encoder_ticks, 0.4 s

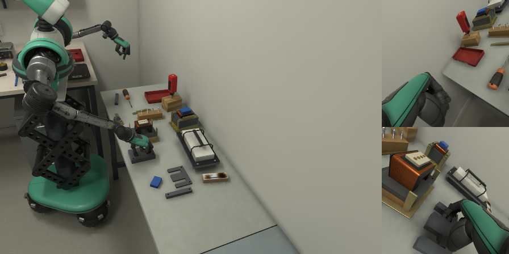R joints 61 93 -92 104 70 -17 16, 417 -444 27, 3 1 -100, 99 15 4, 35, tips 15 23 124, 24 73 125, 6 73 125, -10 40 62, -21 40 56. L joints -9 59 21 130 63 -76 8, 409 323 195, 0 1 -100, -95 30 0, 0, tips 21 -44 81, 18 -47 124, 6 -44 75, -10 -40 66, -22 -39 59. Torso joints 298. Base. Camera 286 -1535 1005, 26 76 -59, 96 -27 8
2739,3101,998,3234,2845,1860,2229,35,15,23,124,24,73,125,6,73,125,-10,40,62,-21,40,56,1944,2717,2285,3523,2764,1185,2139,0,21,-44,81,18,-47,124,6,-44,75,-10,-40,66,-22,-39,59,298,0,0,2048

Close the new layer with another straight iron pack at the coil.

2740,3105,1001,3238,2850,1854,2225,20,17,43,119,23,63,123,6,64,122,-10,41,57,-21,41,52,1944,2717,2285,3523,2764,1185,2139,0,21,-44,81,18,-48,125,6,-44,74,-10,-40,66,-22,-39,59,298,0,0,2048
